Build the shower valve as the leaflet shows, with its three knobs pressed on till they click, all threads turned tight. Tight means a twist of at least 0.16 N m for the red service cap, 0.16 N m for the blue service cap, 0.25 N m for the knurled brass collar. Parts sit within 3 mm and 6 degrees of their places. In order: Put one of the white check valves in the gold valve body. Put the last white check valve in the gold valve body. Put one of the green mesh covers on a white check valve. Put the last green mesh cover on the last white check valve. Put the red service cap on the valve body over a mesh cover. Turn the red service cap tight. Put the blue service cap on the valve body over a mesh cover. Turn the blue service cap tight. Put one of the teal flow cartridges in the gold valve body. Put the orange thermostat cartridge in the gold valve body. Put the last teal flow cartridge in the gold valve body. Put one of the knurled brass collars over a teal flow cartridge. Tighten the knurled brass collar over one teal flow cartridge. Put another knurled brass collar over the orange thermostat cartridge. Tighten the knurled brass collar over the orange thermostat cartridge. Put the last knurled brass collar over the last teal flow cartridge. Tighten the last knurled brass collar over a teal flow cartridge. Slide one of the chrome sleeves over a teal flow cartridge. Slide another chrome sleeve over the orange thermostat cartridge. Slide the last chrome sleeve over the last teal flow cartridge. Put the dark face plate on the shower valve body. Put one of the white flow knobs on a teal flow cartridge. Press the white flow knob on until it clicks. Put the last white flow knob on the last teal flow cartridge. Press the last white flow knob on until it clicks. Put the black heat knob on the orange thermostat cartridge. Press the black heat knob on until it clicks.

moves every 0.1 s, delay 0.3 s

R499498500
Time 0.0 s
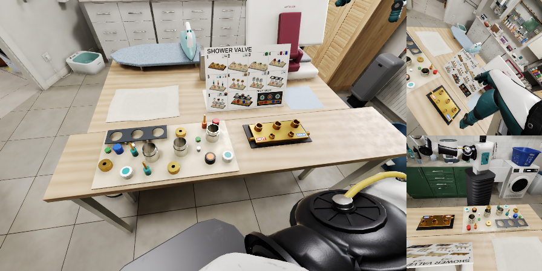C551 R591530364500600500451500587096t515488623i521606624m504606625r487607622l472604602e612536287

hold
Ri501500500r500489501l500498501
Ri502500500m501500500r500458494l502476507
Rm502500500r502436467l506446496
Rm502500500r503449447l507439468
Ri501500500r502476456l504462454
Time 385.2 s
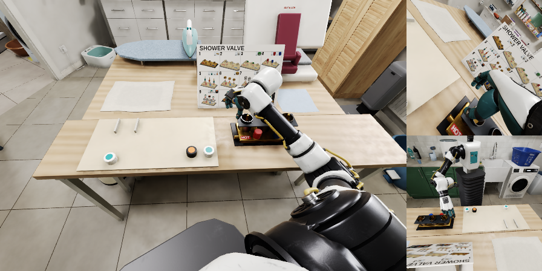C551 R534624382500600500461500592055t515512624i524582626m506582625r490540566l479539560e585605297

B500500583
B500500586
B500500586
B500500584
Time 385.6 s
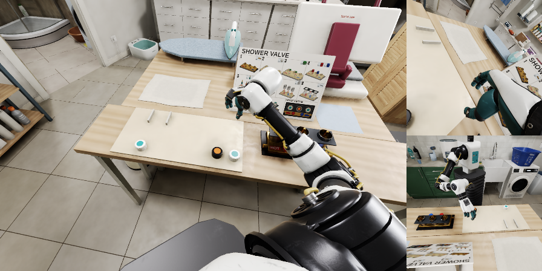C551 R534624382500600500461500592055t515512624i524582626m506582625r490540566l479539560e585605297

B500500581
B500500576
B500500572
B500500567
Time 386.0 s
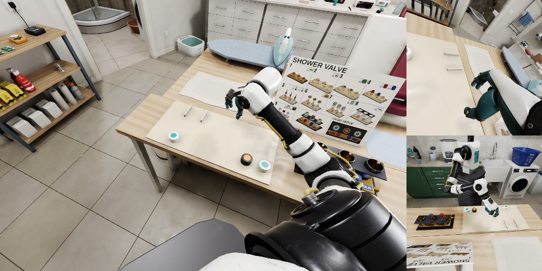C551 R534624382500600500461500592055t515512624i524582626m506582625r490540566l479539560e585605297

B500500558
B500500550
B500500540
B500500531
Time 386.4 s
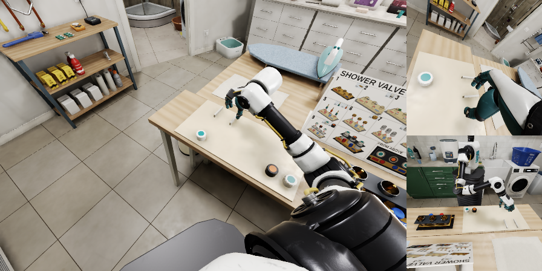C551 R534624382500600500461500592055t515512624i524582626m506582625r490540566l479539560e585605297

B500500520
B500500510
hold
hold
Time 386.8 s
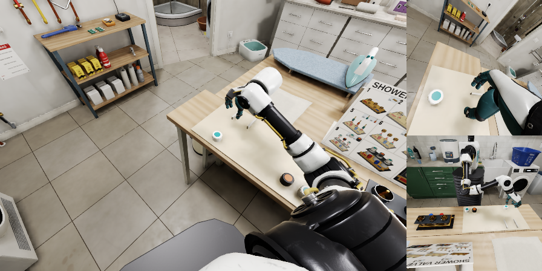C551 R534624382500600500461500592055t515512624i524582626m506582625r490540566l479539560e585605297

R496503496500498500500
R492510492500496500500
R485520486500493500500
R479528481500491500500
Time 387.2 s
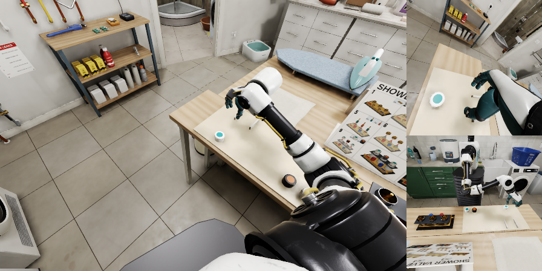C551 R534625382500600500460500592055t515512624i524582626m506582625r490540566l479539560e585605297

R475534477500489500500
R476534478500489500500
R482528483500491500500
R488519489500494500500
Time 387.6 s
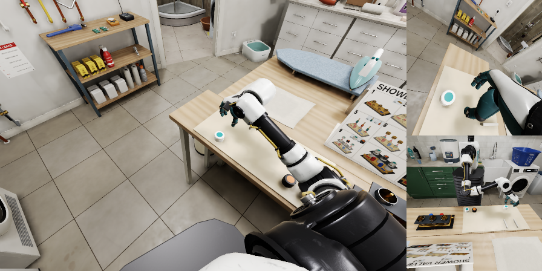C551 R527635376500600500450500587055t515512624i524582626m506582625r490540566l479539560e580613291

R495509494
R498503497
hold
R499498500
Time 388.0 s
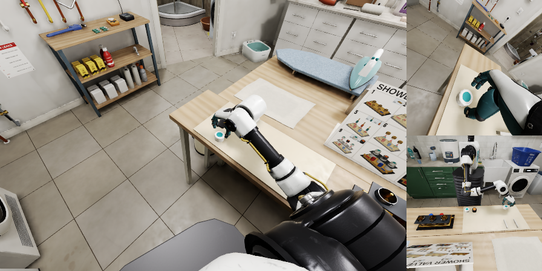C551 R522644371500600500443500582055t515512624i524582626m506582625r490540566l479539560e575620286

hold
R498502499
R498509498
R498514498
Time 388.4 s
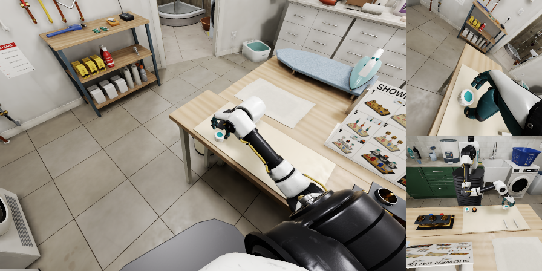C551 R522644371500600500443500582055t515512624i524582626m506582625r490540566l479539560e575620286

R498515499
R499511499
R499506499
hold
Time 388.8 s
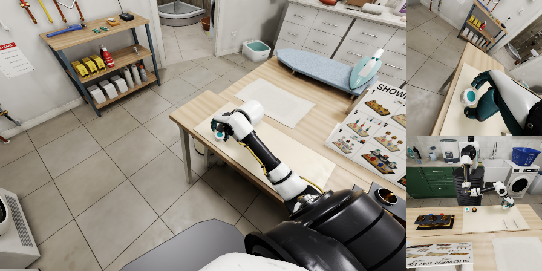C551 R522649371500600500443500582055t515512624i524582626m506582625r490540566l479539560e573622284

hold
Rt500512500i500488500m500488500
hold
Rt500512500i500488500m500488500
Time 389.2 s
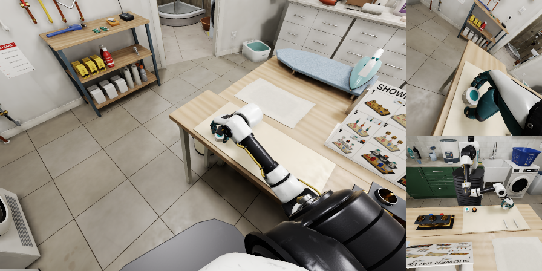C551 R521651371500600500443500582055t515512624i524582626m506582625r490540566l479539560e572622283

Rt500499500i500498500m500499500
Rt501511498i499495499m500496498r500500499l500500499
Rt502523494i498490497m499491496r500500497l501500497
Rt503530491i498486496m499487495
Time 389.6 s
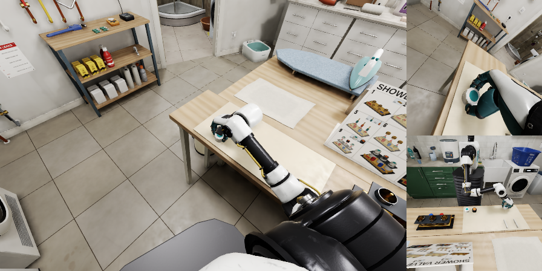C551 R521651371500600500443500582039t515518625i524572626m506572626r490540566l479539560e572622283

Rr500500497l501501497
Rt502529491i498484496m500486495r500500497l501500497
Rt502528492
Rr500500497l500500498
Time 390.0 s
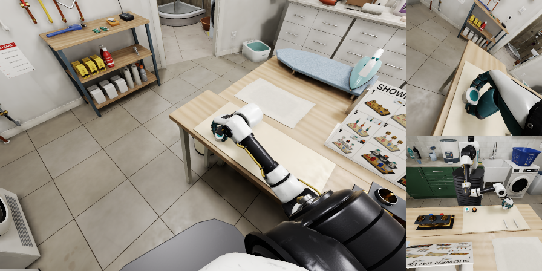C551 R522651371500600500443500582036t515521624i524572626m506572625r490540563l479539557e572622283

hold
Rr499500497l500500498
hold
Rr500501498l500501498
R499498500
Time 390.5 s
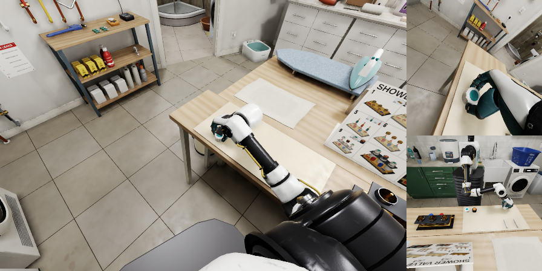C551 R521651371500600500443500582036t515521624i524572626m506572625r490540559l479539553e572622283

hold
Rt501528492r499501499l500501499
R499498499
hold
Rr500502499l500501500
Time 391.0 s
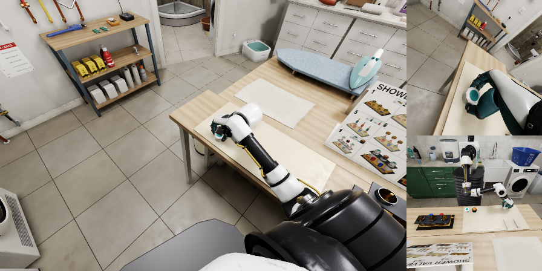C551 R521651371500600500443500582036t515521624i524572626m506572625r490541557l479541551e572622283

R499497499
R499490500
R499481500
R499465500
R501453500
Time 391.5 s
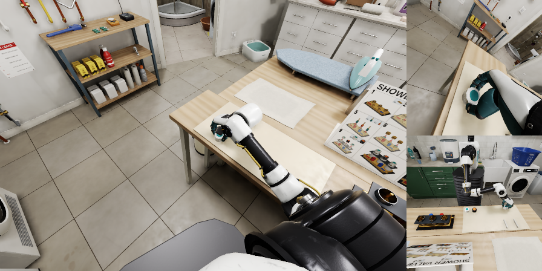C551 R521650371500600500443500582036t515521624i524572626m506572625r490543556l478542551e572622283

R508444504500498500500
R517446509500495500500
R528458515500491500500
R536472520500488500500
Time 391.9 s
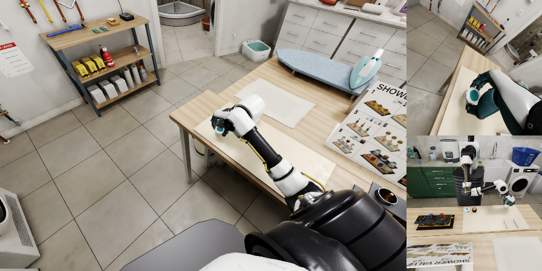C551 R522637371500600500443500582036t515521624i524572626m506572625r490543556l478542551e578615290

R545484524499485500500
R549492526500484501500
R551496528500484501500
R549497527501485500500
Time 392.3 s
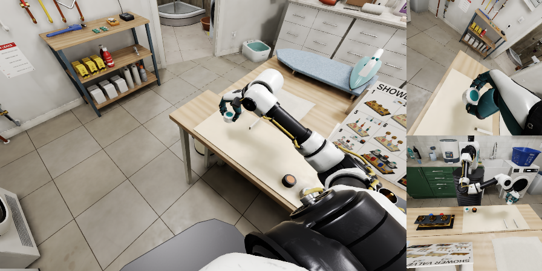C551 R533623378501600500433500574036t514521624i524572625m506572625r490543556l478542551e598590298

R539498521500488500500
R527499514500491500500
R515499507500495500500
hold
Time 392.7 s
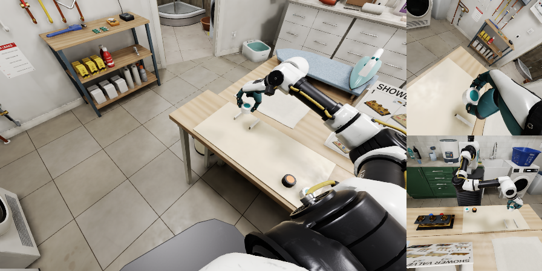C551 R552621388500600500419500559036t514521624i524572625m506572625r490543556l478542551e600580301

hold
hold
hold
B500500494
